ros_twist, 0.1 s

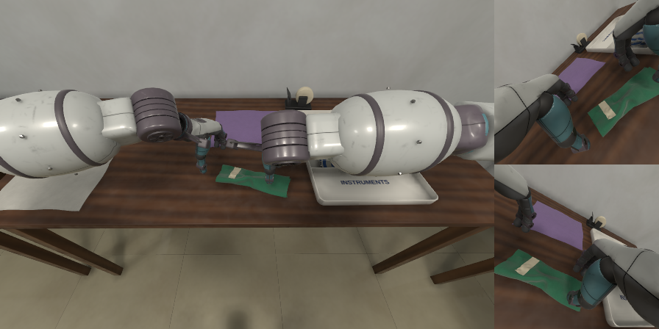R 600 -74 879, 0 1 -100, 96 -28 0, 49, tips 21 24 153, 30 92 154, 6 93 155. L 653 112 886, 3 -1 -100, -92 38 -3, 91, tips 21 -2 153, 30 -114 155, 6 -114 155. Base. Head 0 49. Camera 233 0 1321, 66 0 -75, 0 -100 0

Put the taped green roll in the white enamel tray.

right_twist: {linear: {x: -0.022, y: -0.078, z: -0.028}, angular: {x: 0.00, y: 0.00, z: 0.00}}
right_gripper: {position: 0.055}
right_thumb: {thumb_x: -0.001, thumb_y: -0.036, thumb_z: 0.000}
right_index: {index_x: 0.000, index_y: 0.035, index_z: 0.000}
right_middle: {middle_x: 0.000, middle_y: 0.037, middle_z: 0.000}
left_twist: {linear: {x: -0.029, y: -0.058, z: -0.037}, angular: {x: 0.07, y: 0.08, z: 0.24}}
left_gripper: {position: 0.099}
left_thumb: {thumb_x: 0.000, thumb_y: 0.019, thumb_z: 0.000}
left_index: {index_x: 0.000, index_y: -0.038, index_z: 0.000}
left_middle: {middle_x: 0.005, middle_y: -0.038, middle_z: 0.000}
cmd_vel: {linear: {x: 0.000, y: 0.000}, angular: {z: 0.00}}
head: {pan: 0.00, tilt: 0.00}
